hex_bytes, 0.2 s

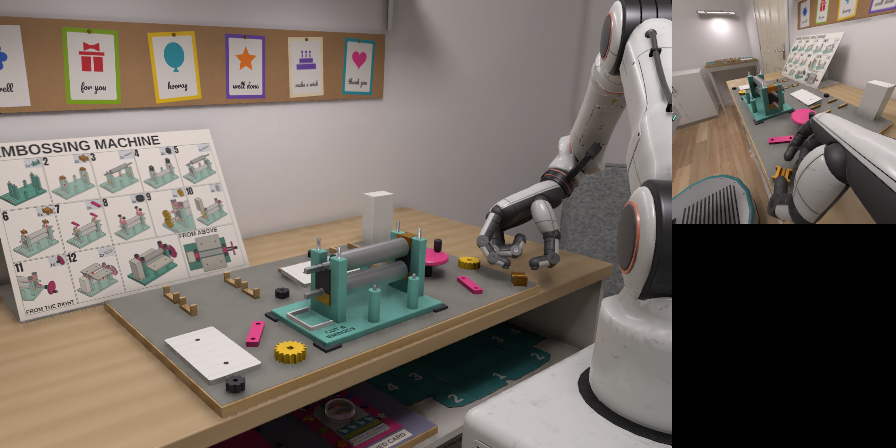R 343 374 1045, -6 80 -60, -99 0 11, 16, tips 25 40 155, 24 93 156, 9 62 105, -14 57 94, -30 55 84. Base. Camera 415, 0 27 96, 100 -2 0

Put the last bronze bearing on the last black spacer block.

79680D8918107FA7D7E15800800800800800800800800800800800800800800800800800800
